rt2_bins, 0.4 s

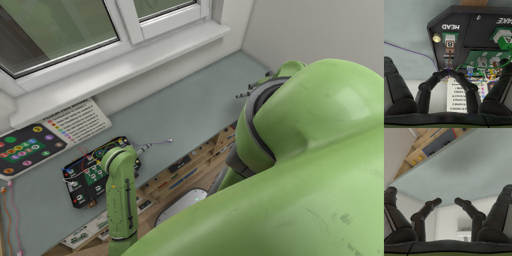R 321 -621 147, 44 -24 -87, 48 88 0, 126, tips 18 -98 131, 18 104 128, -18 21 146, -18 -22 147. L 454 51 56, 51 -1 -86, 1 100 0, 126, tips 18 98 131, 18 -104 128, -18 -6 147, -18 9 148. Base. Camera 81 -41 732, 39 -29 -87, -60 -80 0

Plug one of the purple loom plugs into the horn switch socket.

0 128 128 128 128 128 128 0 128 128 128 128 128 128 128 128 128 128 128 128 128 127 133 128 128 128 0 128 128 128 128 128 128 128 128 127 128 125 126 128 128 128
